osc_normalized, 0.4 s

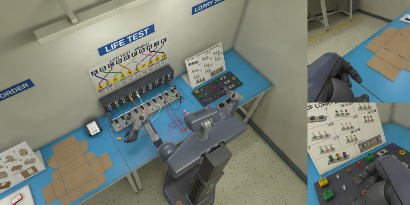R 395 -513 174, 50 41 -76, 64 -77 0, 12, tips 15 28 124, 15 66 125, 7 43 74, -10 40 66, -21 39 60. L 459 359 153, 36 53 -77, 82 -57 0, 13, tips 15 -27 124, 15 -66 125, 6 -43 74, -10 -40 66, -21 -39 60. Base. Camera -352 506 1855, 48 -25 -84, -53 -85 -5

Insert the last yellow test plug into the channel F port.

[-0.001, 0.007, 0.004, 0.000, 0.000, 0.000, 0.77, 0.000, 0.000, 0.000, 0.000, 0.000, 0.000, 0.000, 0.000, 0.000, 0.000, 0.000, 0.000, 0.000, 0.000, 0.000, 0.078, 0.007, -0.062, 0.000, 0.000, 0.000, 0.74, 0.000, 0.000, 0.000, 0.000, 0.000, 0.000, 0.000, 0.000, 0.000, 0.000, 0.000, 0.000, 0.000, 0.000, 0.000, 0.000, 0.000, 0.000]
